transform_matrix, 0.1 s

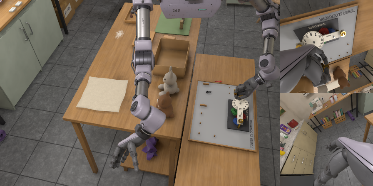R 774 -276 354, 87 -8 -49, -31 -86 -40, 96, tips 15 -12 123, 26 105 124, 5 106 125, -16 106 122, -40 102 103. L 234 261 175, 21 -98 -7, 3 -7 100, 1, tips 15 -34 108, 22 -55 109, 5 -45 63, -12 -43 56, -28 -40 51. Base. Camera 1245 -127 1305, -67 -9 -74, -6 100 -6
right matrix: 0.389 -0.311 0.867 0.774 -0.502 -0.861 -0.083 -0.276 0.772 -0.403 -0.491 0.354; gripper: 0.096; thumb: 0.015 -0.012 0.123; index: 0.026 0.105 0.124; middle: 0.005 0.106 0.125; ring: -0.016 0.106 0.122; little: -0.040 0.102 0.103
left matrix: 0.978 0.028 0.207 0.234 0.208 -0.065 -0.976 0.261 -0.014 0.997 -0.070 0.175; gripper: 0.001; thumb: 0.015 -0.034 0.108; index: 0.022 -0.055 0.109; middle: 0.005 -0.045 0.063; ring: -0.012 -0.043 0.056; little: -0.028 -0.040 0.051
base: 0.000 0.000 0.000

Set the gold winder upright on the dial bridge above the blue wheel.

right matrix: 0.389 -0.310 0.867 0.774 -0.502 -0.861 -0.083 -0.276 0.772 -0.403 -0.491 0.354
left matrix: 0.948 0.161 0.276 0.244 0.279 0.000 -0.960 0.265 -0.155 0.987 -0.045 0.176; gripper: 0.000; thumb: 0.017 -0.039 0.106; index: 0.022 -0.050 0.106; ring: -0.012 -0.042 0.056; little: -0.027 -0.040 0.051
